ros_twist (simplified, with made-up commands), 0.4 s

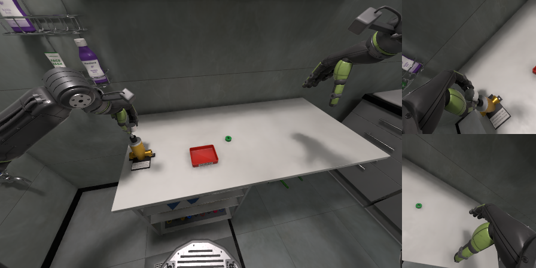R 474 -364 307, 0 0 -100, 100 0 0, 96, tips 15 -12 123, 21 106 124, 4 106 125, -13 107 122, -28 104 102. L 482 247 174, 0 0 -100, -100 2 0, 24, tips 15 -27 124, 24 -66 126, 7 -65 125, -10 -43 56, -22 -42 51. Camera 104 -2 494, 72 -1 -69, -2 -100 0

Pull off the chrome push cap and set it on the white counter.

right_twist: {linear: {x: 0.001, y: -0.001, z: -0.001}, angular: {x: 0.00, y: 0.00, z: 0.00}}
right_gripper: {position: 0.096}
right_thumb: {thumb_x: 0.000, thumb_y: 0.000, thumb_z: 0.000}
right_index: {index_x: 0.000, index_y: 0.000, index_z: 0.000}
right_middle: {middle_x: 0.000, middle_y: 0.000, middle_z: 0.000}
right_ring: {ring_x: 0.000, ring_y: 0.000, ring_z: 0.000}
right_little: {little_x: 0.000, little_y: 0.000, little_z: 0.000}
left_twist: {linear: {x: 0.072, y: -0.113, z: -0.117}, angular: {x: 0.00, y: 0.00, z: 0.00}}
left_gripper: {position: 0.008}
left_thumb: {thumb_x: 0.000, thumb_y: 0.000, thumb_z: 0.000}
left_index: {index_x: 0.000, index_y: 0.000, index_z: 0.000}
left_middle: {middle_x: -0.002, middle_y: -0.003, middle_z: 0.001}
left_ring: {ring_x: 0.000, ring_y: 0.000, ring_z: 0.000}
left_little: {little_x: 0.000, little_y: 0.000, little_z: 0.000}
